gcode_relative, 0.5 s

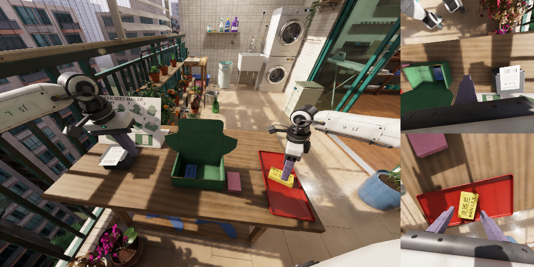R 377 -487 884, -11 -9 -99, 65 -76 0, 80. L 560 100 1002, 8 -18 -98, 36 92 -14, 0. Base. Head -18 38. Camera 152 -27 1363, 75 -24 -62, -31 -95 0

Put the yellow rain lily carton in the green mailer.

T1 G91 G1 X-1.2 Y-0.2 Z-40.5 A0.0 B0.1 C-0.6 S80.0
T2 G91 G1 X0.0 Y0.0 Z0.0 A0.0 B0.0 C0.0 S0.2
